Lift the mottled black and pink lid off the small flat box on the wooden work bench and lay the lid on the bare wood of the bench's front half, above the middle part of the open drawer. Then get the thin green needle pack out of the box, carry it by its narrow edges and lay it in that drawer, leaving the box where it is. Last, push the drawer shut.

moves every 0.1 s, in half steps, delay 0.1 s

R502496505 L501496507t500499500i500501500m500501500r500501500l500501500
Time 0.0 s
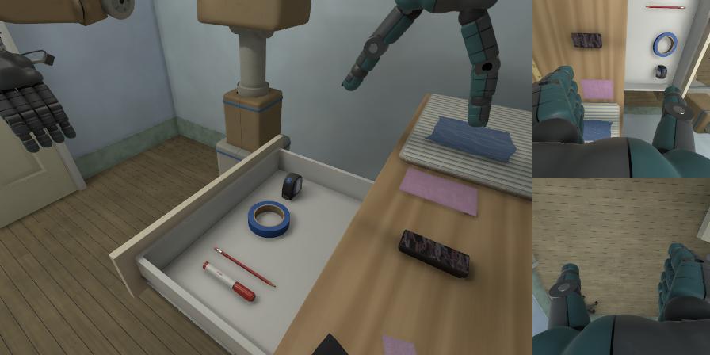C537 R346585407500600501584501446156t500404681i543593684m514593684r486593684l457593684e386517480 L558541355500600501415499553156t500597680i543407683m514407683r486407683l457407683e606471423

L503498504500496500500t500494500i500506500m500506500r500506500l500506500
R500496504 L505504498498488499500t500488500i500512500m500512500r500512500l500512500
L508512488498476499500t500488500i500512500m500512500r500512500l500512500
L509522480496464498500t500489500i500511500m500511500r500511500l500511500
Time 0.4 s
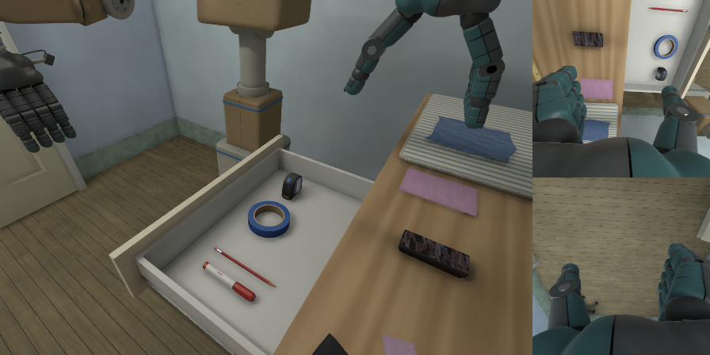C537 R346585407500600501584501446156t500404681i543593684m514593684r486593684l457593684e387517480 L558542354500600501412500548149t500590681i543415684m514415684r486415684l457415684e606473422

L511528476496458498500t500490499i500511500m500511500r500511500l500511500
L513530473496456500500t500490500i500511500m500511500r500511500l500511500
L514530471496454500500t500490500i500511500m500511500r500511500l500511500
L513532473496454498500t500490500i500511500m500511500r500511500l500511500
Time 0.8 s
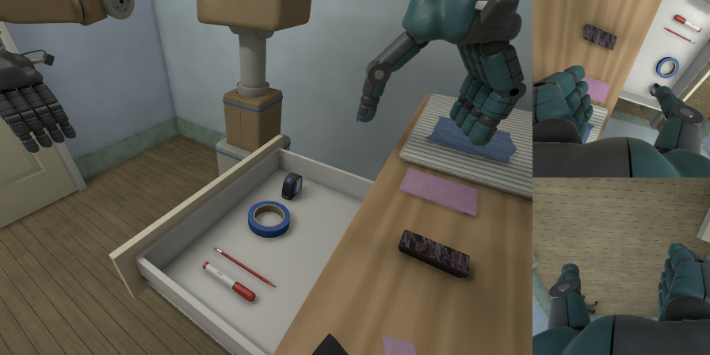C537 R346585406500600501584501446156t500404681i543593684m514593684r486593684l457593684e386517480 L561549347501600499401501517125t500578681i543428684m514428684r486428684l457428684e602485420

L511530472495456497500t500490500i500511500m500511500r500511500l500511500
L511530472495454497500t500490500i500511500m500511500r500511500l500511500
L511530472496454498500t500490500i500510500m500510500r500510500l500510500
L510528474498456499500t500490500i500504500m500504500r500504500l500504500
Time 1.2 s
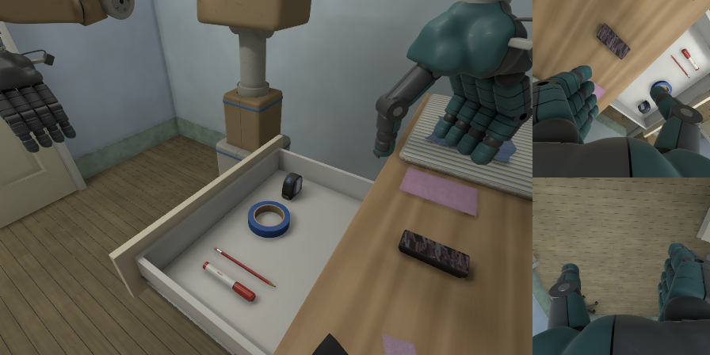C537 R346585407500600501584501446156t500404681i543593684m514593684r486593684l457593684e386517480 L563557340502600498402502481102t500568681i543440684m514440684r486440684l457440684e597495418

L510526474498456499500t500496500i500499500m500499500r500499500l500499500
L509526476498454499500t500496500i500502500m500502500r500502500l500502500
L508524477498454499500t500499500
L510522478498454499500t500497500
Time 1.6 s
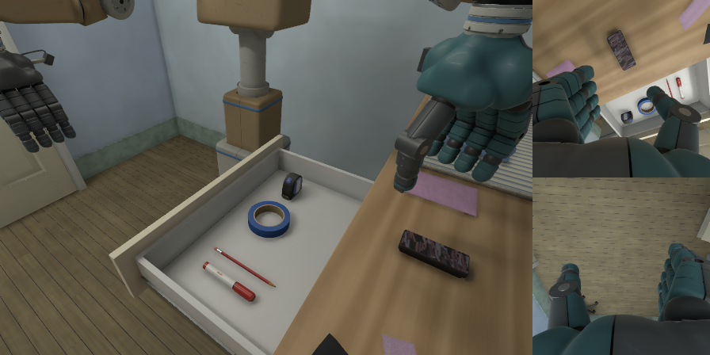C537 R346585407500600501584501446156t500404681i543593684m514593684r486593684l457593684e386517480 L566565333503600499417502445093t500562681i543444684m514444684r486444684l457444684e588503413

L508520482498454499500t500497500
L507518486498456499500
L508524484496464498500t500500499
L508540479498474499500t500493500i500504500m500504500r500504500l500504500
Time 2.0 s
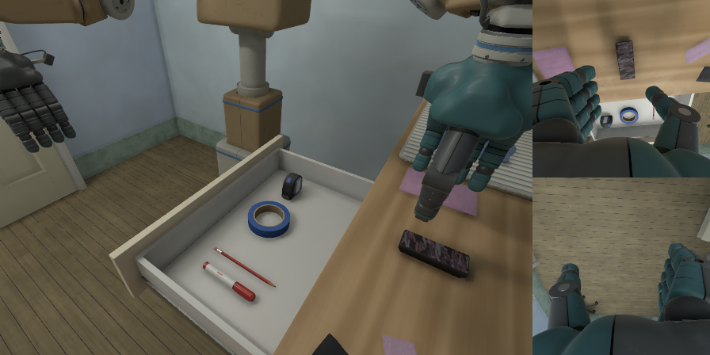C537 R346585407500600501584501446156t500404681i543593684m514593684r486593684l457593684e386517480 L568571328504600500439502421089t500560681i543445684m514445684r486445684l457445684e582506410

L506546483498486499500t500499500i500501500m500501500r500501500l500501500
L502544490t500496500i500502500m500502500r500502500l500502500
L503528499t500500499i500499500m500499500r500499500l500499500
L500508504498500499500
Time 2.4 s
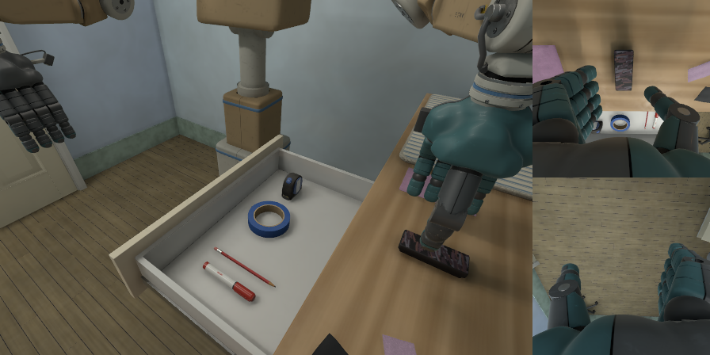C537 R346585406500600501584501446156t500404681i543593684m514593684r486593684l457593684e387517480 L568581324504600501444503417085t500557681i543447684m514447684r486447684l457447684e576509408

hold
L500494504
hold
hold
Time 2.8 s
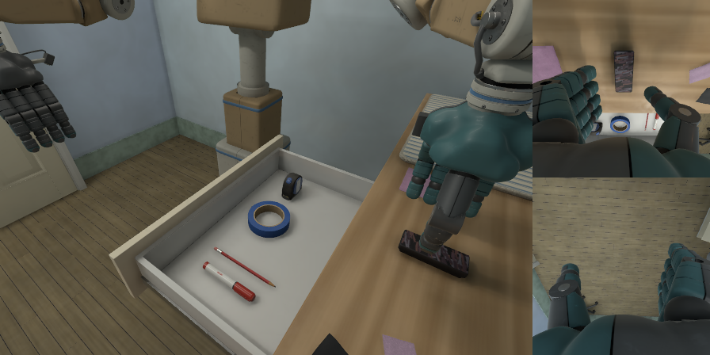C537 R346585407500600501584501446156t500404681i543593684m514593684r486593684l457593684e386517480 L569581325504600500444502417086t500558680i543446684m514446684r486446684l457446684e576509408

hold
L499494506t500500501
L500490509
L500490509
hold
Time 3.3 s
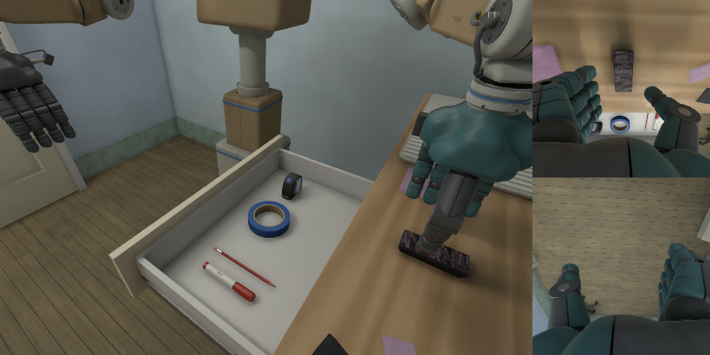C537 R346585407500600501584501446156t500404681i543593684m514593684r486593684l457593684e386517480 L569580325504600500444502417086t500558680i543446684m514446684r486446684l457446684e576509408

hold
hold
L499508502t500496500i500505500m500505500r500505500l500505500
L499522502
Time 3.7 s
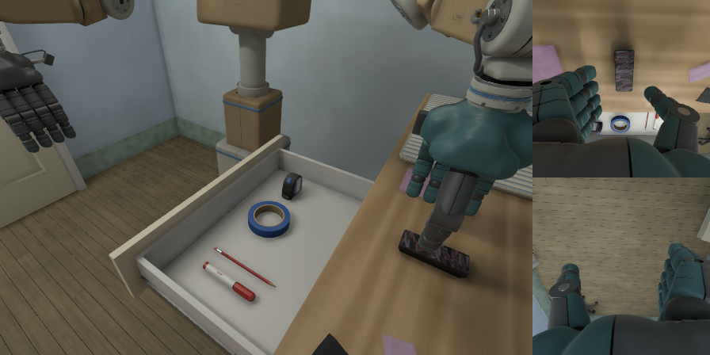C537 R346585407500600501584501446156t500404681i543593684m514593684r486593684l457593684e386517480 L569581325504600500444502417085t500558681i543447684m514447684r486447684l457447684e576509408

L499534502t500496500
L499536502t500496500i500505500m500505500r500505500l500505500
L501532503t500495500i500505500m500505500r500505500l500505500
L500526504i500505500m500505500r500505500l500505500
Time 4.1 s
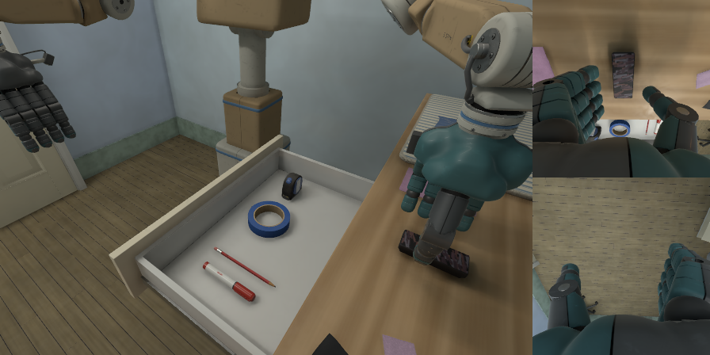C537 R346585407500600501584501446156t500404681i543593684m514593684r486593684l457593684e387517480 L569590324504600501444503417075t500554681i543453684m514453684r486453684l457453684e572512407

L500520504t500495500i500505500m500505500r500505500l500505500
L499514506t500495500i500505500m500505500r500505500l500505500
Lt500495500i500506500m500506500r500506500l500506500
Lt500495500i500506500m500506500r500506500l500506500
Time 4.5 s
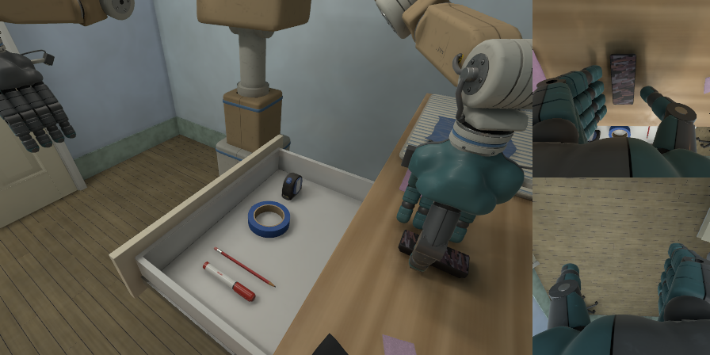C537 R346585407500600501584501446156t500404681i543593684m514593684r486593684l457593684e387517480 L569594324504600500444503417065t500549681i543458684m514458684r486458684l457458684e570513407

L500494504t500495500i500506500m500506500r500506500l500506500
Lt500495500i500506500m500506500r500506500l500506500
Lt500495500i500506500m500506500r500506500l500506500
Lt500495500i500506500m500506500r500506500l500506500
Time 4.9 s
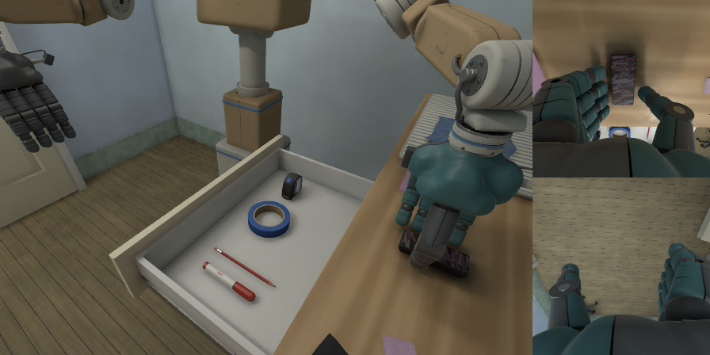C537 R346585407500600501584501446156t500404681i543593684m514593684r486593684l457593684e386517480 L569594324504600500444502417054t500545681i543465684m514465684r486465684l457465684e570513407

Lt500494500i500506500m500506500r500506500l500506500
Lt500494500i500506500m500506500r500506500l500506500
Lt500494500i500506500m500506500r500506500l500506500
Lt500494500i500506500m500506500r500506500l500506500
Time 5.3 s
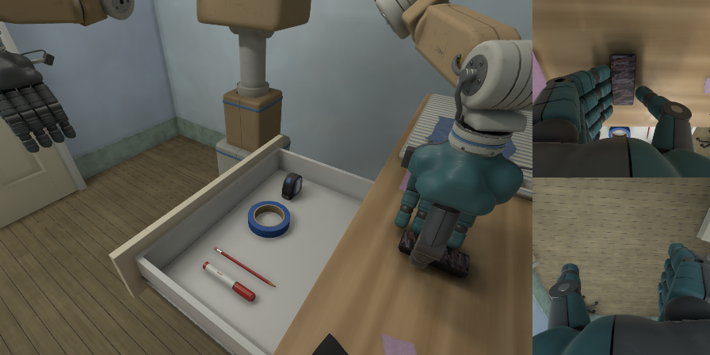C537 R346585407500600501584501446156t500404681i543593684m514593684r486593684l457593684e387517480 L569594324504600500444502417042t500539681i543472684m514472684r486472684l457472684e570513407

Lt500494500i500506500m500506500r500506500l500506500
Lt500499499i500506499m500501499r500501499l500506499
Li500501499l500507499
Lr500499499l500507499
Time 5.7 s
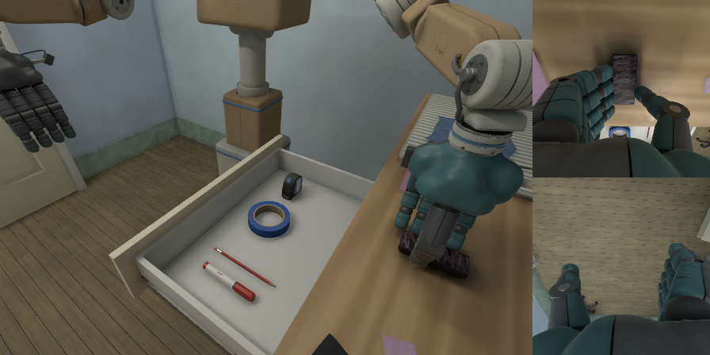C537 R346585407500600501584501446156t500404681i543593684m514593684r486593684l457593684e387517480 L569594324504600500444502417039t500540681i543475684m514475684r486475684l457475684e570513407

Ll500506500
Lt500499500m500499500
L499486506
L499476506
L500470504
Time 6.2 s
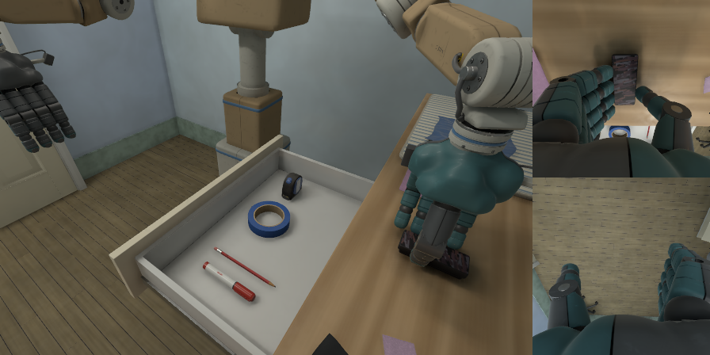C537 R346585407500600501584501446156t500404681i543593684m514593684r486593684l457593684e386517480 L569592324504600500444502417039t500541681i543475684m514475684r486475684l457475684e571513407

L500472504t500497499i500501500m500501500r500501500l500501500
Lt500494498i500502499m500502499r500502499l500502499
L500490504t500492498i500503499m500503499r500503499l500503499
L499494506
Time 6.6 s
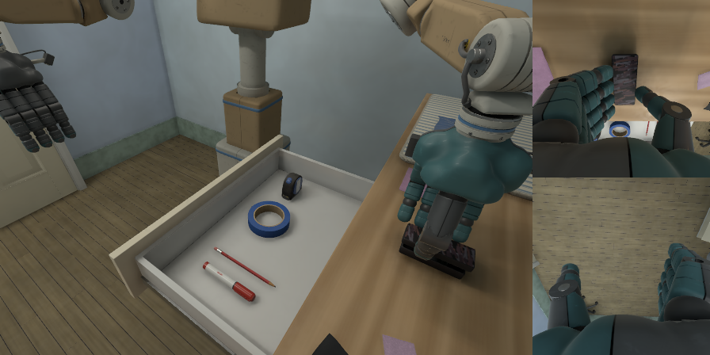C537 R346585407500600501584501446156t500404681i543593684m514593684r486593684l457593684e387517480 L569589324504600500444502417038t500539680i543476683m514476683r486476683l457476683e572512407

Lt500496499
hold
L501494507
L508494517
L518494528499500502500
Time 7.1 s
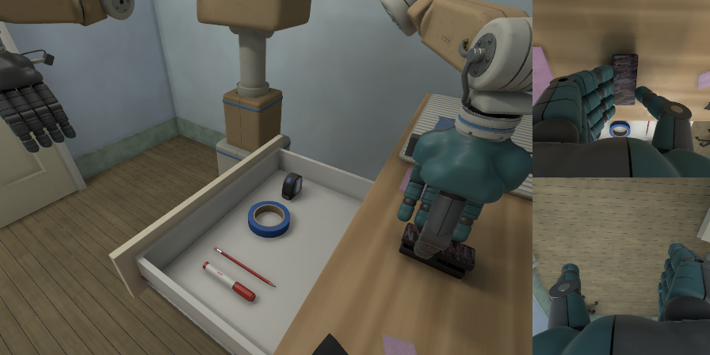C537 R346585407500600501584501446156t500404681i543593684m514593684r486593684l457593684e387517480 L569589325504600500444502417038t500539680i543476683m514476683r486476683l457476683e574512409

L530494545500500504500
L537494557500500504500
L539494563499500506500
L535498558501500507500
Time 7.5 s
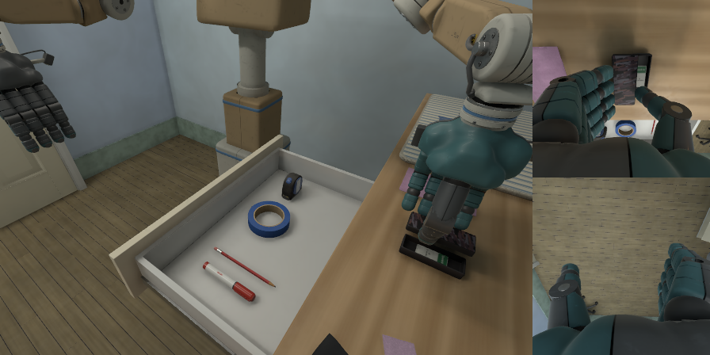C537 R346585407500600501584501446156t500404681i543593684m514593684r486593684l457593684e386517480 L576589334502600500444501417038t500539680i543476683m514476683r486476683l457476683e588511419

L526510543
L515522525
L505524513
L501518507
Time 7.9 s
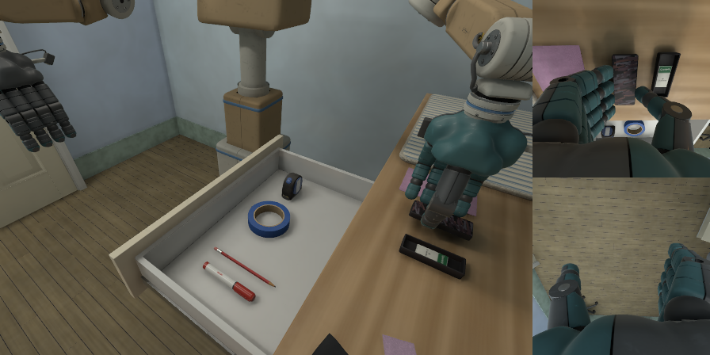C537 R346585407500600501584501446156t500404681i543593684m514593684r486593684l457593684e386516480 L580592342499600500444500417038t500539680i543476683m514476683r486476683l457476683e592511423

L500512504
R501496507 L501508503
L500502504
hold
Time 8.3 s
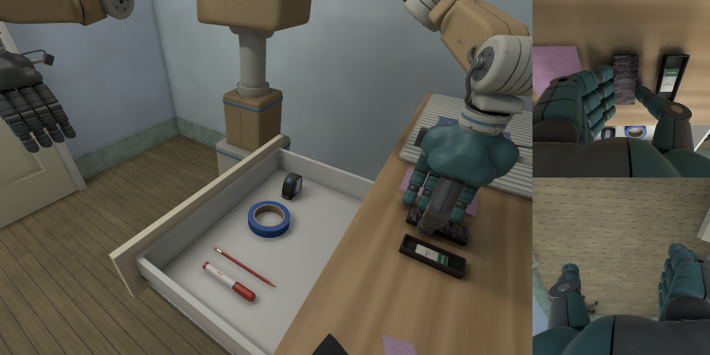C537 R346585407500600501584501446156t500404681i543593684m514593684r486593684l457593684e386517480 L581596342499600501444500417038t500539680i543476683m514476683r486476683l457476683e591512423

hold
hold
hold
Lt500497500i500501500m500501500r500501500l500501500
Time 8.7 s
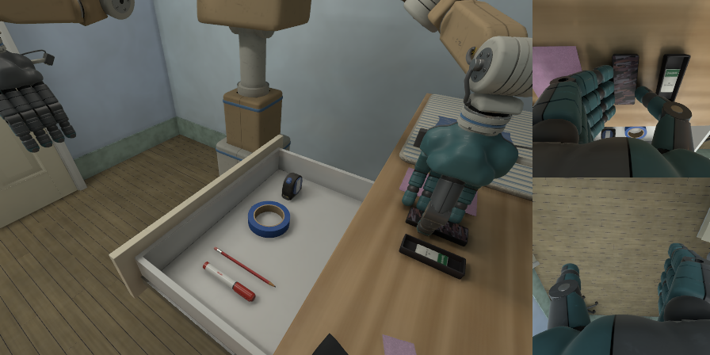C537 R346585407500600501584501446156t500404681i543593684m514593684r486593684l457593684e386517480 L581596342499600501444500417038t500540680i543476683m514476683r486476683l457476683e591512423

Lt500499500
Lt500501500i500499500m500499500r500499500l500499500
Lt500501500i500499500m500499500r500499500l500499500
Lt500502500i500497500m500497500r500497500l500497500
Lt500503500i500497500m500497500r500497500l500497500
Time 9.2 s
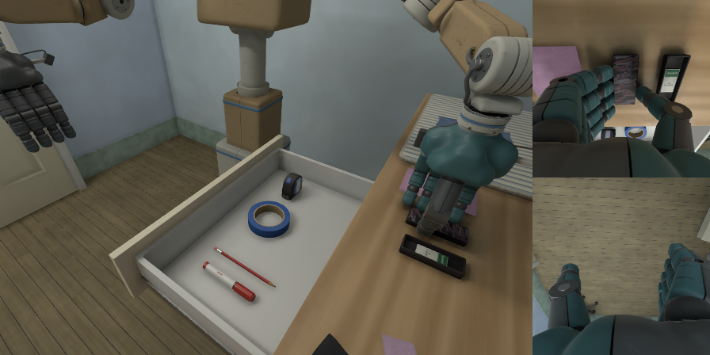C537 R346585407500600501584501446156t500404681i543593684m514593684r486593684l457593684e386517480 L581596342499600501444500417040t500541680i543475683m514475683r486475683l457475683e591512423

Lt500506500i500492500m500492500r500492500l500492500
Lt500507500i500487500m500487500r500487500l500487500
Lt500505500
Lt500501500
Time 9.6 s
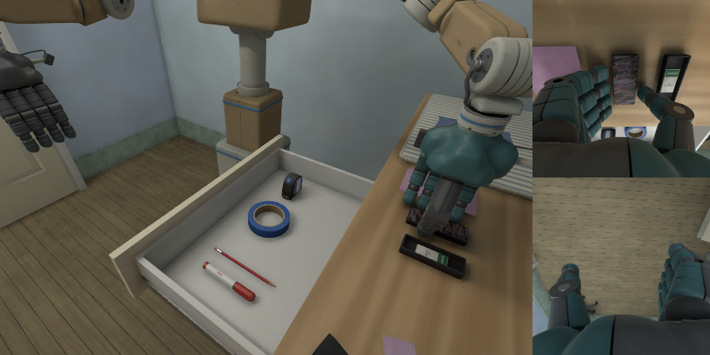C537 R346585407500600501584501446156t500404681i543593684m514593684r486593684l457593684e386517480 L581596342499600501444500417057t500546680i543464684m514464684r486464684l457464684e591512423

Lt500498500
L501494503t500497500
L501492503t500496500
hold
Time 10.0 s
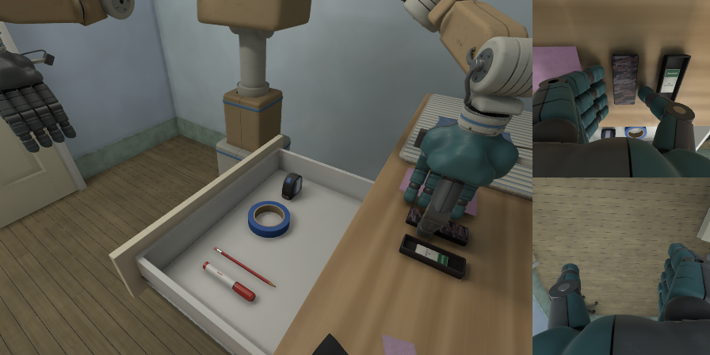C537 R346585407500600501584501446156t500404681i543593684m514593684r486593684l457593684e386517480 L581596342499600501444500417058t500545680i543461684m514461684r486461684l457461684e591512423

hold
hold
L498484504
L498470504
L495458497
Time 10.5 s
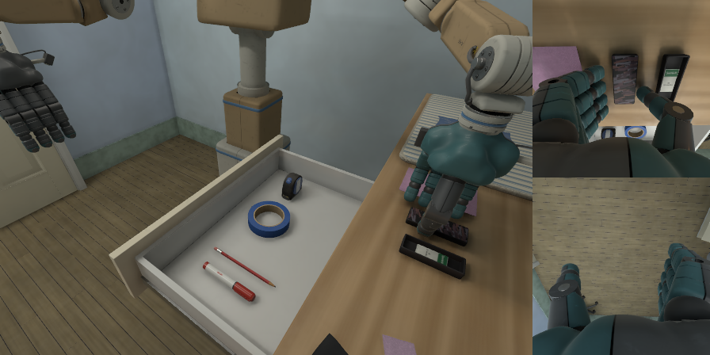C537 R346585407500600501584501446156t500404681i543593684m514593684r486593684l457593684e386517480 L581594342499600501444500417056t500543680i543461684m514461684r486461684l457461684e593511423

L491454491497494501500
L490468489496470503500
L491484491496444505500
L487490485494430508500
